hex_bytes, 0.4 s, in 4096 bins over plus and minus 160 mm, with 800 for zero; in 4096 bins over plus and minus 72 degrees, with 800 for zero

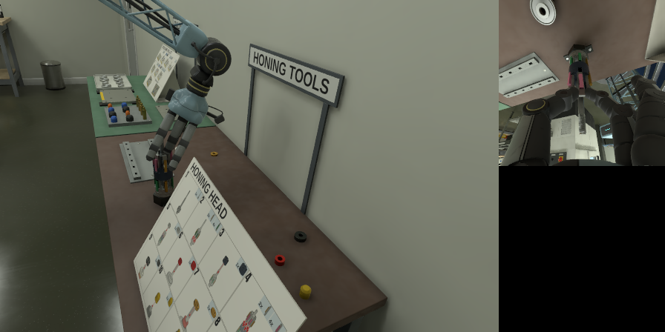R -194 387 789, -41 91 -9, 3 -8 -100, 7, tips 0 -16 175, 30 95 176, 0 14 178, -30 95 176. Camera 580, 4 48 88, 100 -9 0

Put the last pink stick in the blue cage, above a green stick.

7FF804814800800800EF38007C581180080080080084D81A800800800
